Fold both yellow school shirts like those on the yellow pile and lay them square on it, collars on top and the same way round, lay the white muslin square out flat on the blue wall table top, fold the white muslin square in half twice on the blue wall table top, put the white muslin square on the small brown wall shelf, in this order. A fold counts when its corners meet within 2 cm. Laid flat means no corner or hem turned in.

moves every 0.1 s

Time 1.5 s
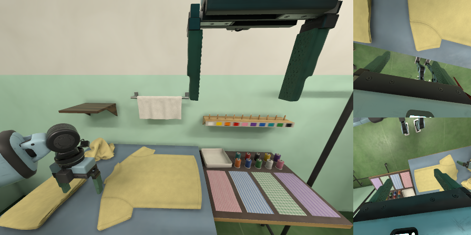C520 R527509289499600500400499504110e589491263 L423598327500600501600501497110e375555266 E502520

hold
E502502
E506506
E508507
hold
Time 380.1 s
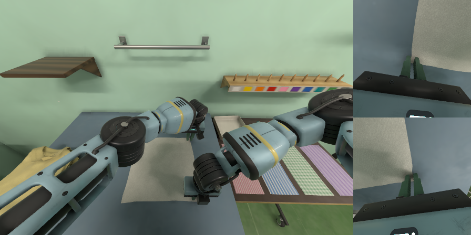C543 R524635280494600496600506501009e594544297 L523633349493600505400493499011e474562293 E500543

R495502500 L496502501
R497502500500500500495 L495502501
R498502500 L496502500500500500495
R498502500 L497502500
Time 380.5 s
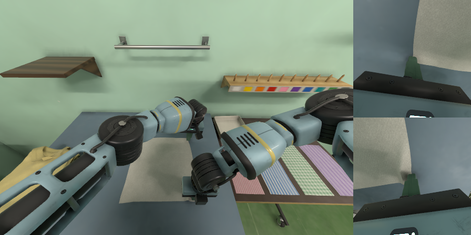C543 R523635281493600495600507501000e593545298 L522633349493600505400493499000e472561294 E500543

hold
hold
hold
R500496500499500499500 L499498501500499498500e493502503
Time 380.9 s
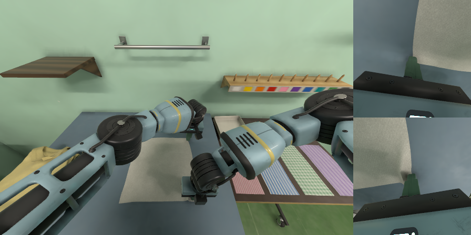C543 R522635280493600495600507501000e593545298 L522633349493600505400493499000e471561294 E500543

R500491500499500497513 L498493501500499497513e486499505
R499490500500500497500 L498491500500500498500e487496505
R498491500500500498522 L497491499500501499525
R496493500 L497493499500500499500
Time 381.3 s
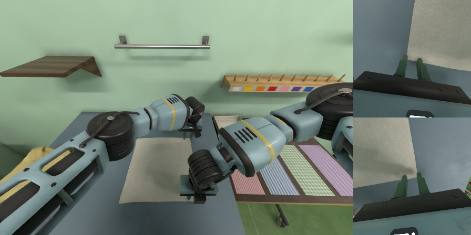C543 R521630280497600495600503501025e591542298 L521629349496600505400496499025e466560296 E500543

R495494500500500499513 L495493501500500499513
R493496500 L493496500499500499500
R492497500 L492497500
L495499500500500499500
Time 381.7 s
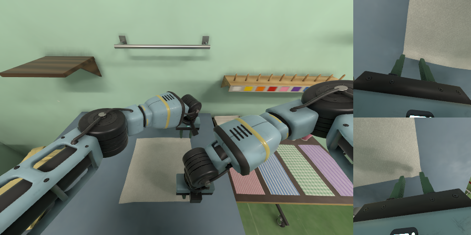C543 R519628280498600495600502501038e588541299 L518627349498600505400498499038e462558298 E500543

hold
R500500500 L500500500
hold
R500501500 L501501500
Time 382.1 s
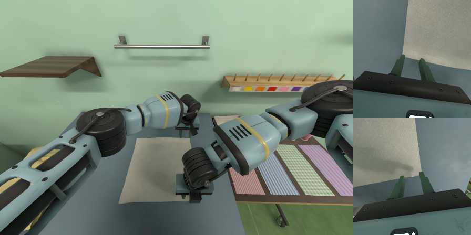C543 R518628280498600495600503501038e588541299 L518627349498600505400498499038e460558298 E500543

R503505500 L504505499
R506509500e502503499 L507509498
R506510500e503501500 L507510498
R504509500e501504500 L505509499
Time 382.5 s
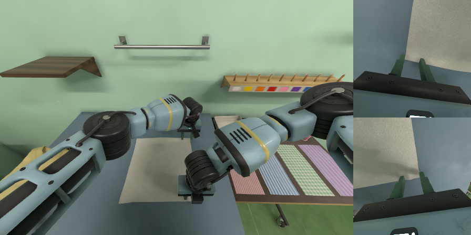C543 R520632280498600495600503501038e588541299 L520631348498600505400498499038e463560297 E500543

R502508500 L502508499
R501506500 L500505500
R500505500 L500505500
R500504500 L500504500
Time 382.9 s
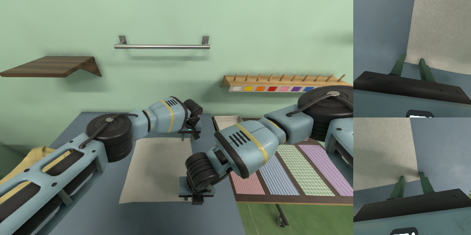C543 R521634280498600495600503501039e589544299 L521633349498600505400498499038e465562296 E500543

hold
hold
hold
R500502500500500500490 L500503500500500500492
R500502500500500500490
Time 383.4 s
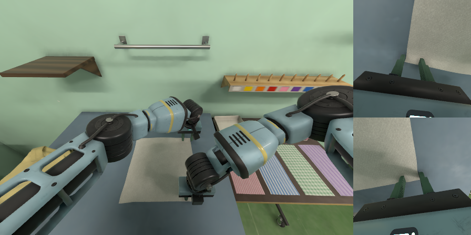C543 R521634280498600495600502501030e588544299 L521633349499600506400499499030e464562296 E500543

hold
R500502500500500500504
R500502500500500500497 L500503499499500501494
hold
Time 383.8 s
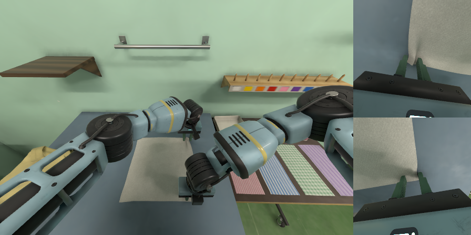C543 R521634280498600495600502501026e588544299 L521633349498600505400498499024e465562296 E500543

hold
hold
R501502500500500500492 L500503500500500500494
hold
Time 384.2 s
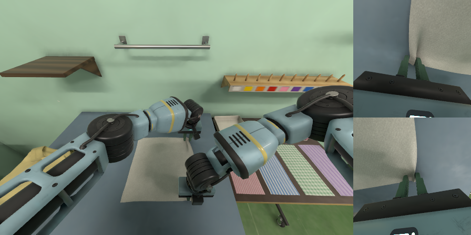C543 R521634280498600495600503501018e588544299 L521633349498600505400498499018e465562296 E500543

hold
hold
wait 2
R501502500499500499491 L500503500500500500491
R501502500499500499491 L500503500500500500491
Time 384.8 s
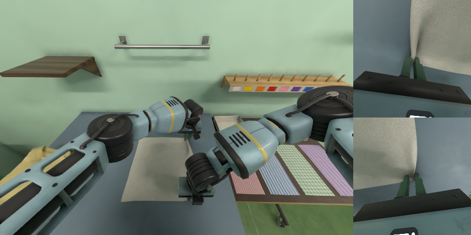C543 R521634280498600495600502501009e588544299 L521633349498600505400498499009e465562296 E500543

R501502500500500500492 L500503500500500500495
R501502501500500500500 L500503500500500500495
R501502500500500499495
hold
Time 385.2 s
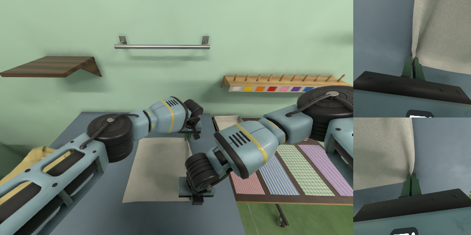C543 R521634280498600496600502501002e588544299 L520633349497600505400497499005e465562296 E500543

hold
R500502500499500500500
hold
hold
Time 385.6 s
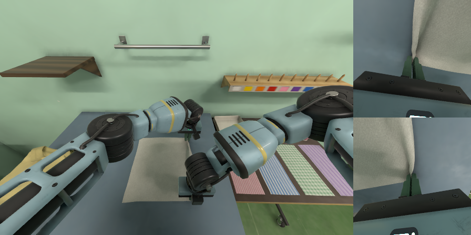C543 R521634280498600495600502501002e588544299 L520633349497600505400497499005e465562296 E500543

R501498500500500499500 L500498499499500498500
R501492500500500498500 L500493499499500497500
R500488501500500497500 L500489500500500497500
R500487500500500497500 L500487500
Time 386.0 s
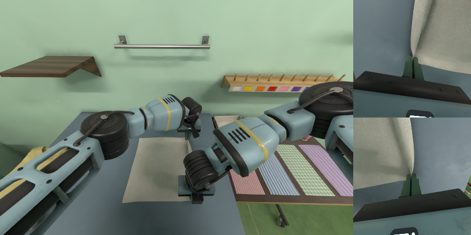C543 R521631280501600495600499501002e587541299 L521629348501600505400501499002e462560297 E500543

R500486500500500497500 L500486500500500498500
R500485500500500497500 L499486500500500497500
R499484500499500497500 L499486500500500496500
R500484500499500495500 L500484500500500495500
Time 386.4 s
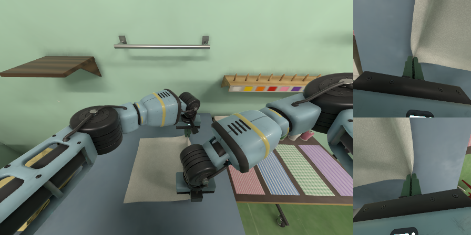C543 R521624280506600495600494501002e586537299 L520623348506600505400506499002e457557299 E500543

R500483500500500495500e491485500 L500482500500500495500
R499482500500500495500e489482499 L499482500500499495500
R499480500500500495500e492485499 L499481500499500495500
R499481500500500495500e493487499 L499480501500500496500
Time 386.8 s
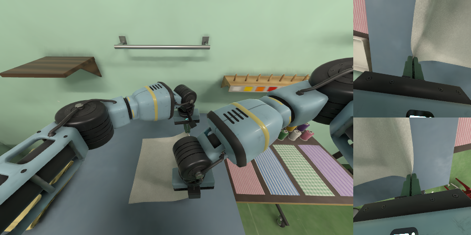C543 R521615280513599495599487501002e582530298 L520614348513599505401513499002e451553300 E500543

R500490499e494492499 L499490499500500498500
R500495501e498495499 L500494500500500499500
hold
hold
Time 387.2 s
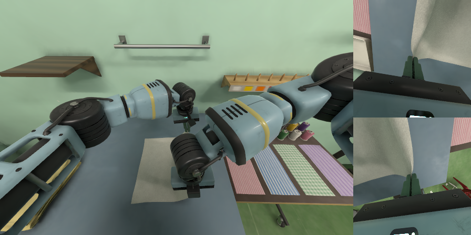C543 R521613280515599495599485501002e581528298 L520612348515599505401515499002e449553300 E500543

hold
hold
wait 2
B500502500
B500506500
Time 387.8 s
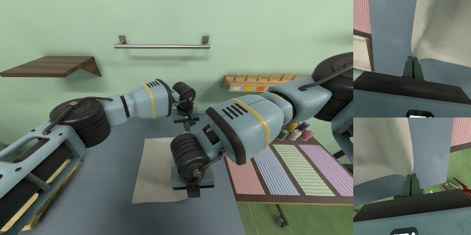C543 R520613280515599495599485501002e581528298 L520612348515599505401515499002e449552300 E500543

R499500500 B500511500
B500517500
B500522500
B500526500
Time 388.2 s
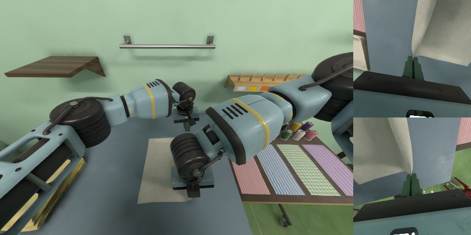C543 R520613280515599495599485501002e581528298 L520612348514599505401515499002e449552300 E500543

B500529500
B500532500
B500535499
B500536499
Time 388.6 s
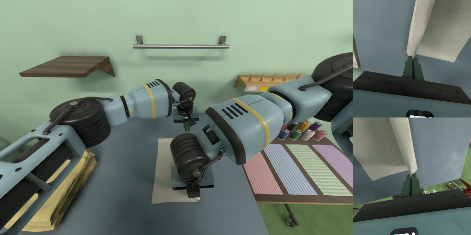C543 R520614280515599495599485501002e581528298 L520612348515599505401515499002e449552300 E500543

B500536500
B500535500
B500533500
B500530500
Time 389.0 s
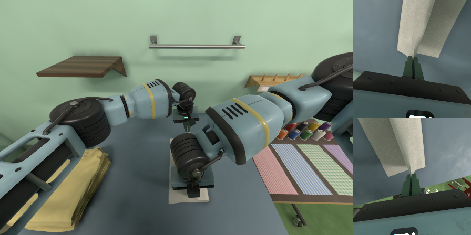C543 R521613280515599495599485501002e581528298 L520612348515599505401515499002e450552300 E500543

B500527500
B500524500
B500519500
B500514500
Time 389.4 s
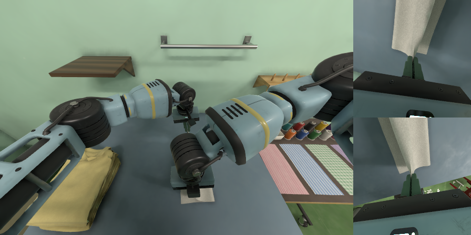C543 R521613280515599495599485501002e581528298 L520612348515599505401515499002e450552300 E500543

B500508500
hold
hold
hold
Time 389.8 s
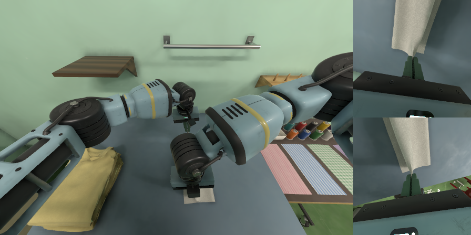C543 R520613280515599495599485501002e581528298 L520612348515599505401515499002e449552300 E500543

hold
hold
R504495500 L504495500500500499500
R509490500 L509491500501500498500
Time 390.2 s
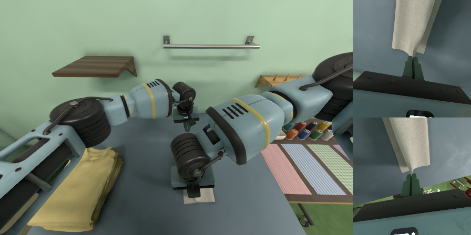C543 R521613280515599495599485501002e582527298 L521612348515599505401515499002e450552300 E500543

R512488500 L512489499501500498500
R513489500 L513489499501500498500
R513489500 L513489500501499497500
R514488500 L513490500501499497500
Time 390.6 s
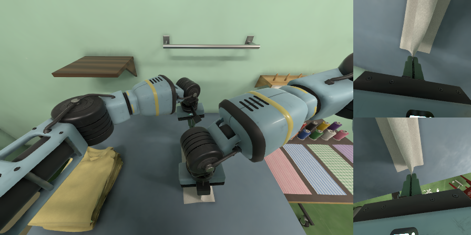C543 R527608280514599495599486501002e589524296 L526607348519598507402519499002e452550300 E500543

R515486500 L515489500502500497500
R516486500500500501500 L517487500502500497500
R517487500500500502500 L517488501502499497500
R518490500500500502500 L517491500502499496500
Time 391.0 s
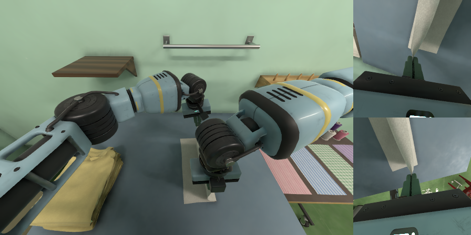C543 R534602280513599495599487501002e598521292 L533602348523597509403523498002e456548299 E500543

R517495500 L516496500502500496500
R517499500500500501500 L516499501501500497500
R517502500e519499490 L516500500501500497500
R517503500500500501500 L516500500501500497500
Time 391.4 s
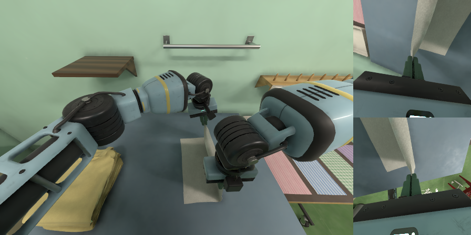C543 R541601280511599495599489501002e608521287 L540600348528595511404528499002e460548299 E500543

R516503500 L516502500502499498500
R517504500 L517503500
R517506500 L518504499501500500500
R516507500 L516505500501500500500
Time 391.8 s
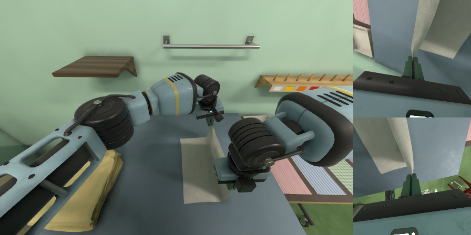C543 R548603280510599495599490501002e616523283 L547602348529595513405530499002e468549297 E500543

R510505500 L510504500
hold
hold
hold
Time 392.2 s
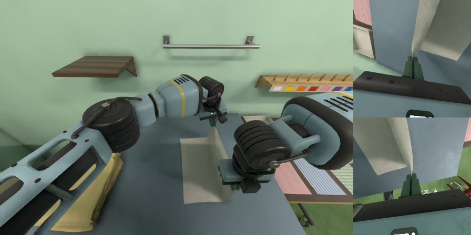C543 R551604280510599495599490501002e618524281 L550603348529595514405530499002e471550296 E500543

hold
R495503500500500497500 L495503500500500499500
R489505499500500495500 L489505500499500498500
R486507500500500493500 L485507500499500497500
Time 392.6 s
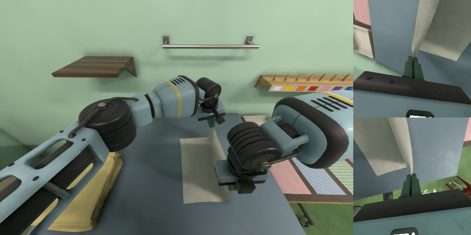C543 R549605280514599495599486501002e613524285 L547604348530594513405531499002e467551297 E500543

R486507500500500493500 L486508500499501497500
R487508499500500494500 L487508499499501498500
R487508499500500494500 L487508499498500498500
R487509500500500493500e467501514 L486509499498500497500
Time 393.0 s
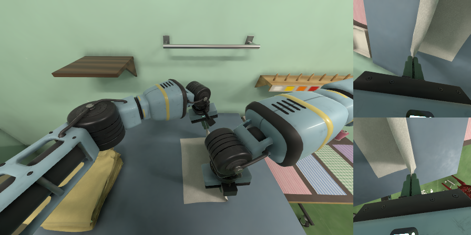C543 R543608280524597495597476501002e600525292 L542607348534593512406534499002e458553299 E500543

R486510500500500493500e464501512 L486510500499501496500
R486511500500500493500e466503512 L486510500499501496500
R486511499500500493500e468508510 L487513499498500496500
R487510500501500493500 L488510500499500495500
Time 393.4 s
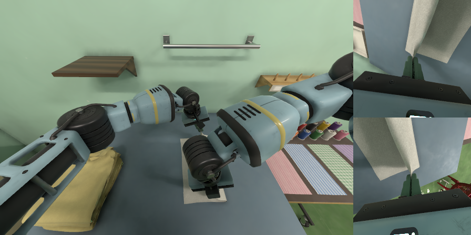C543 R537613280534594495594466501002e585526297 L536612347540591509408540499002e450558299 E500543

R487512499500500493500 L487512499499501495500
R488512499500500493500 L487512499499501495500
R488512500500500493500 L488512500498500495500
R489513500500500493500 L489513499498501494500
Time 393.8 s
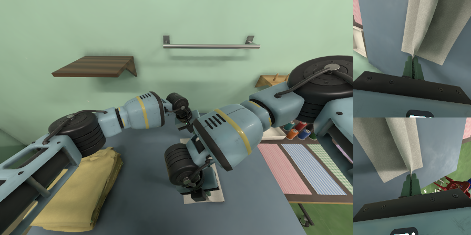C543 R531618280544589495590456501002e571531300 L530617347546588508412547499002e442563299 E500543

R489513499500500493500 L489514499499501494500
R490512499500500493500 L489513500499500494500
R491512500499500493500 L490512500499500494500
R491511500499500494500 L491511500499501495500
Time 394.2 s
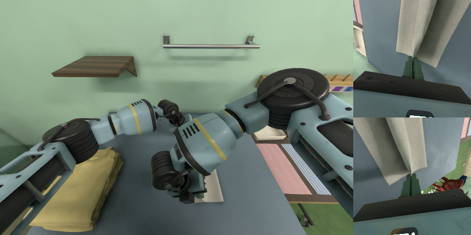C543 R527624280554584494584446501002e560537300 L526623347554584506416554499002e435569297 E500543

R492510500500500495500 L492510499500500495500
R493510499500500496500 L493509500500500495500
R493509499500500496500 L493510500500500496500
R494508500500500496500 L494509500500500496500
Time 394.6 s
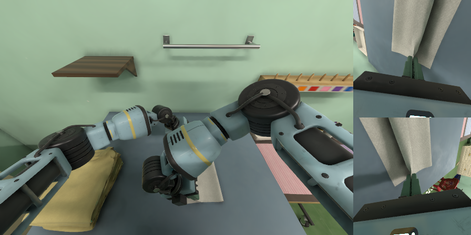C543 R524628279560580494580440501002e552541299 L522627347560580505420560499002e430574295 E500543

R495508500500500496500 L495508499500500496500
L497504500
L499501500500500499500
R500500500500500500500
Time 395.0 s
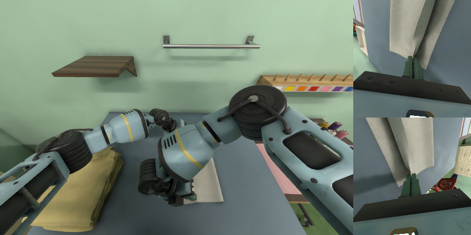C543 R522630279563578494578437501002e549544299 L521629347563578505422563499002e428576294 E500543

L500501500
R500500500
hold
hold
R501500501 L501500500
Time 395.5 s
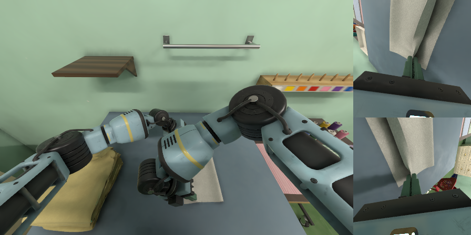C543 R522630279563578494578437501002e549544299 L521629347563578505422563499002e428576293 E500543

hold
hold
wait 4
R498500500 L498500500
R496501500500500500510 L496499500500500500505
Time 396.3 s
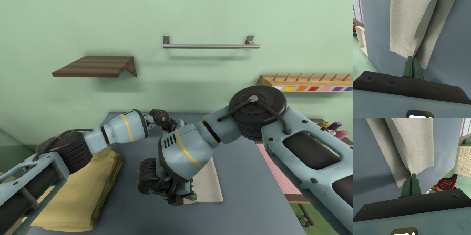C543 R522630279563578494578437501002e549544299 L520629347563578505422563499002e428576293 E500543

R497501499500501500506 L496499500
L498500500500500500505
R500500500499500500500
R500500501499500500508 L500500500500500500505
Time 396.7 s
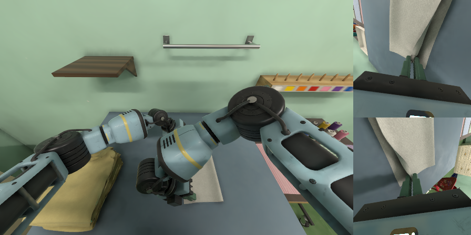C543 R521630279563578493578437501006e549544299 L520629347563578505422563499014e427576293 E500543

hold
R499500500 L499500500
R496500499499501500500 L496500500
R493500499 L493500500
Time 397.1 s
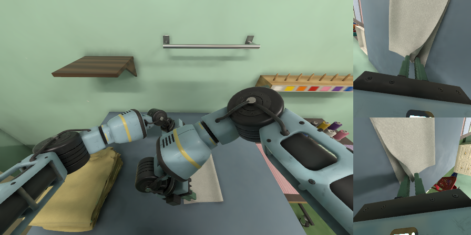C543 R520630279563578491578437501014e548545298 L518629347563578506422563499014e427576293 E500543

R489500500 L490500500
R486500500499501500500 L487500499
R484500499 L484500500
R483500500499501500500 L484500500
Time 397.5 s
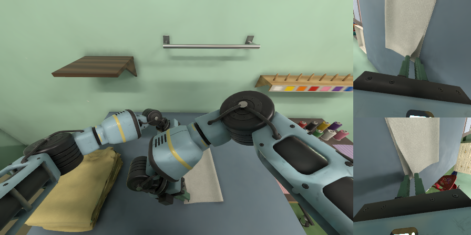C543 R514630279563577490578437501014e544546297 L512629347563578506422563499014e422576292 E500543

R484500500 L485500500
R487499500499501501503 L487499500500500501503
R490492501499500505500 L488492500500500505500
R492484502500500509505 L489484500500500509505
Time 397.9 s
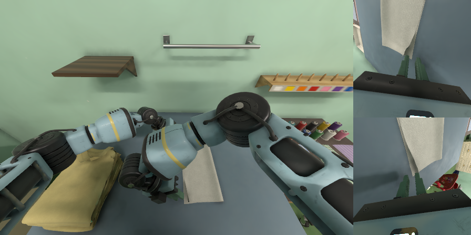C543 R509628279559580488581441501020e542547296 L507626347559580506419559499020e418574291 E500543

R493477503500500512500 L491477501500500512500
R494473504500500512500 L493475500500500512500
R497475504500500512500 L495476500500500512500
R500480505500500513504 L497481500499500512504
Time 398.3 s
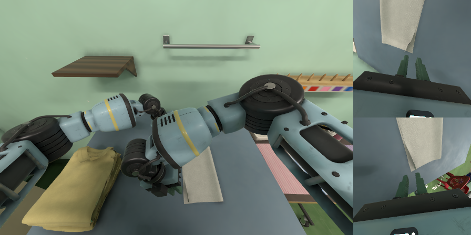C543 R507617281543590489590457501024e551538299 L504616347544590506410544499024e419564295 E500543

R504483506501500513500 L500483501499501511500
R508485507501500513500 L501485501500501511500
R511487508501499513500 L503485500500500511500
R512488508500499512500 L504487500500500510500
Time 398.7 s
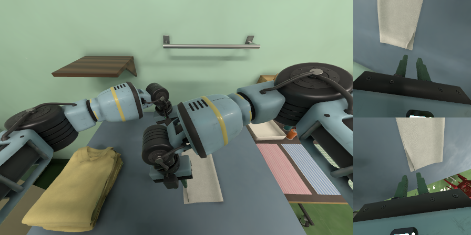C543 R510611284524597491597476502024e567533300 L505610347529596505404529499024e425556298 E500543

R508493505500500507500 L503493500500500506500
R502498502500500503503
R499500500500500500500
L500500500500500500500
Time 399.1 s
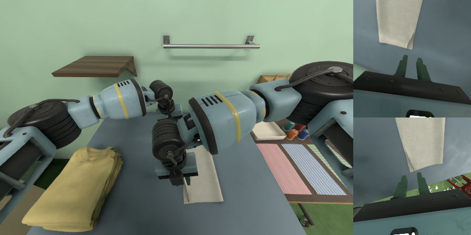C543 R511610285520598490598480502027e573532300 L505609347525597505403525498024e429554299 E500543

hold
hold
hold
hold
R506506497501500502493e507498499 L510506500500500503495
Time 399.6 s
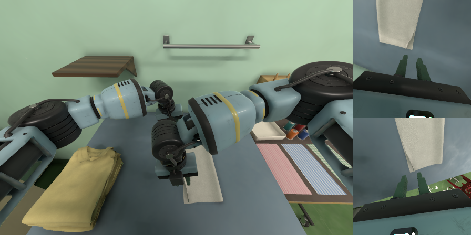C543 R511610285520597490598480501027e573532300 L505609347525597505403525498024e429553299 E500543

R512512494501500504486 L521512501500500505489
R514514494502500505500 L526514500499500506500
R513514494502500505496 L523514500499500506495
R510513494502500505500 L519513501500500505500
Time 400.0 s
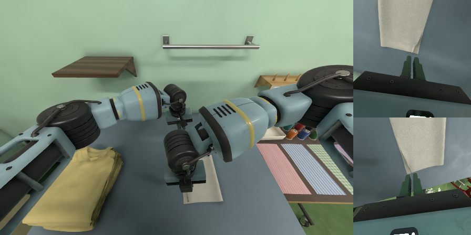C543 R517616283513599493599487501007e580534300 L515615347517598504401517498007e442555300 E500543

R509514495502500505493 L516514501500500505493
R508515496502499505500 L514515500500501506500
R508515497502499505500 L512515500499501506500
R507516497501500504500 L509516500499500505500
